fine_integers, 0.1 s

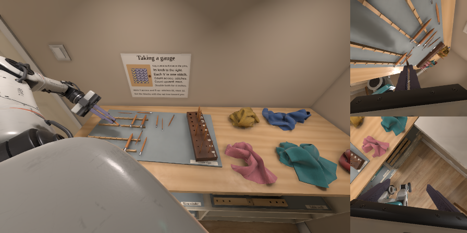R 274 -280 331, 15 3 -99, -29 -95 -8, 128. L 240 599 130, 35 -75 -56, 89 8 44, 7. Base. Head 42 41. Camera 132 57 545, 56 51 -66, 67 -74 0
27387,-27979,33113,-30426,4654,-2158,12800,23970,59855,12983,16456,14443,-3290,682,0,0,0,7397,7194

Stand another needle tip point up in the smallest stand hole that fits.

27385,-27994,33105,-30419,4653,-2155,12800,25903,57821,14663,17459,12800,-2973,0,-1,1,1,7377,7196
